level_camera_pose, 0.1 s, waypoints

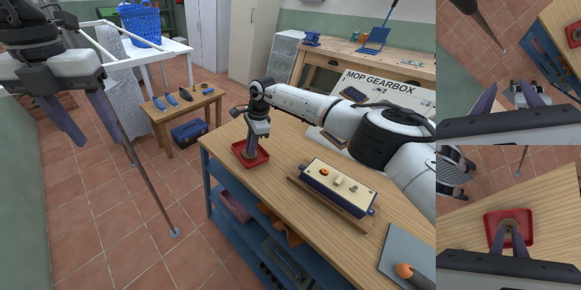R 129 480 458, 0 100 0, -18 0 98, 19. L -258 241 268, 0 100 0, 99 0 14, 64. Camera 1370, 0 70 71, 100 0 0
R532620365500600500482500598019 L436560317500600500599500514064

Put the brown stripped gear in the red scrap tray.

R532621365500600500482500598000 L435560317
